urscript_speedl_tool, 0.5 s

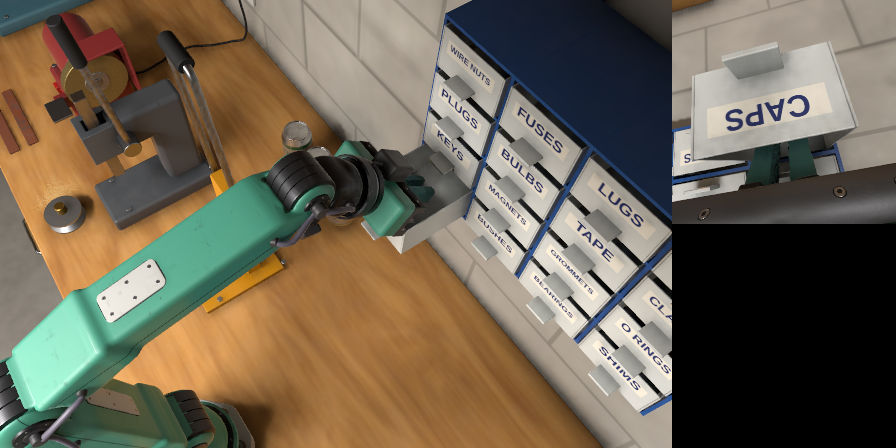R 99 639 427, 63 66 42, -56 0 83, 10. Camera 1146, -1 86 51, 100 1 0

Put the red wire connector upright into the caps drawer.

speedl(in_tool([0.009, 0.000, 0.014, 0.00, 0.00, 0.00]), a=5)
rq_move(193)
